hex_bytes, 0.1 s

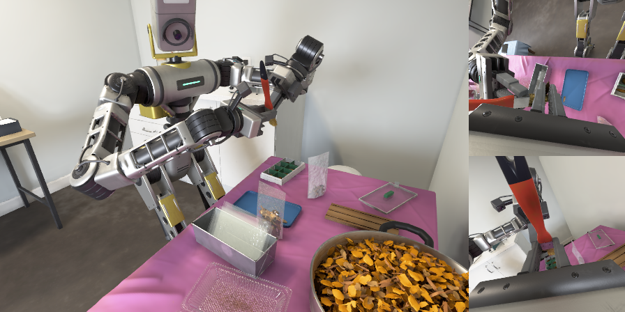R 79 194 681, 71 7 70, 67 25 -70, 25. L 82 213 733, -59 76 -29, 46 60 65, 8. Base. Camera 520, -1 42 91, 100 4 0

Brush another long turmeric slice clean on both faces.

7E47FB81B800800800DCC800800800800800800EE6800800800
